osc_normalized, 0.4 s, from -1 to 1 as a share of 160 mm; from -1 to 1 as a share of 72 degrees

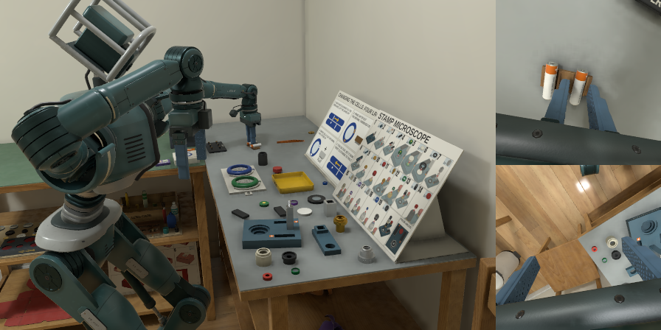R 343 -241 289, 0 -1 -100, 0 100 -1, 110. L 258 780 29, 1 -1 -100, -59 81 -1, 25. Base. Camera 658 -1148 616, -20 92 -33, 98 19 -5

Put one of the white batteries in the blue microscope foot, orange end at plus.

[0.000, 0.000, 0.000, 0.000, 0.000, 0.000, -1.00, -0.001, 0.005, -0.017, 0.000, 0.000, 0.000, 0.55, 0.000, 0.000, 0.000]
